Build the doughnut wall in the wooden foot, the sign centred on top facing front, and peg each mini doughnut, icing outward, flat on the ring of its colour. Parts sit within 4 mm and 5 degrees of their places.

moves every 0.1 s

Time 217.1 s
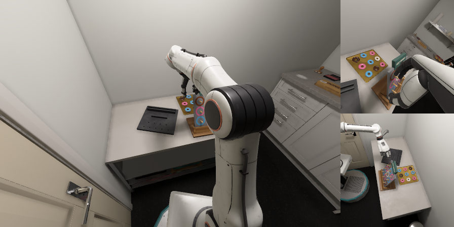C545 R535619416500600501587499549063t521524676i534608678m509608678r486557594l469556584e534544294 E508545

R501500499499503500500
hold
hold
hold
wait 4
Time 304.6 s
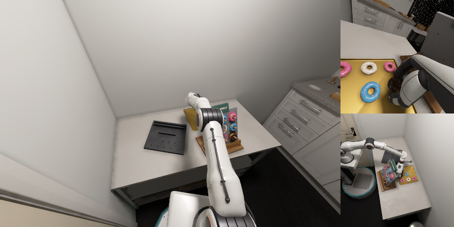C545 R580707428508599512590497456058t521526676i533605678m509606678r486557593l470556585e543598338 E508545

Rt500503500i500495500m500495500
Rt500503500i500495500m500496500
Ri500499500m500496500
Rt500498501i500501500m500496501
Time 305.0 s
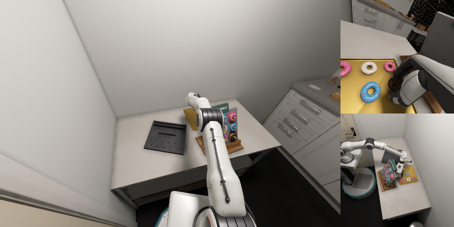C545 R580707428509599511590497456051t521529676i534601678m509601677r486557593l470556585e543599338 E508545

Rm500496501
Rt500503500i500497500m499500500r500500499l500500499
Rr500501497l500500498
Ri500497499m500500499l500500497
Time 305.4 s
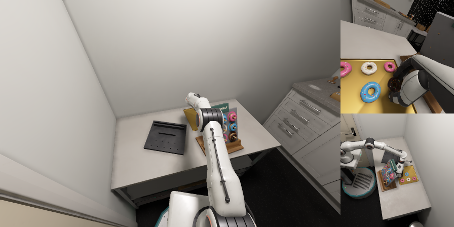C545 R580707428509599512590497456051t521528677i534601678m509601678r486557592l469556584e543599338 E508545

R500498499m500499500r500501497l501500497
R499486498500499500500i500498500
R497472499500497500500
R490464499499492500500m500499500r500500499
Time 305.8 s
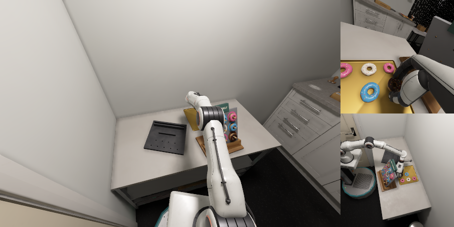C545 R579701428508599512591498458050t521529677i534600678m509600678r486558589l470556581e543594336 E508545

R483467498497486500500
R478476498496482499500
R478485498496481499500
R478493498496481499500
